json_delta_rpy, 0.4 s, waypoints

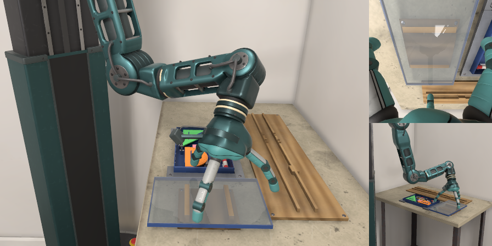R 426 23 38, 0 0 -100, -20 98 0, 148, tips 0 -104 138, 91 53 139, -90 52 140. Base. Camera 722 -433 427, -60 69 -41, 75 66 2

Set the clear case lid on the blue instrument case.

{"arm": {"position": {"x": 1.5, "y": -0.5, "z": -17.9}, "rotation": {"roll": -0.2, "pitch": -0.5, "yaw": -0.5}, "thumb": {"thumb_x": 0.0, "thumb_y": 0.2, "thumb_z": 0.1}, "index": {"index_x": 0.4, "index_y": 0.4, "index_z": -0.5}, "middle": {"middle_x": -0.4, "middle_y": 0.6, "middle_z": -0.6}}}
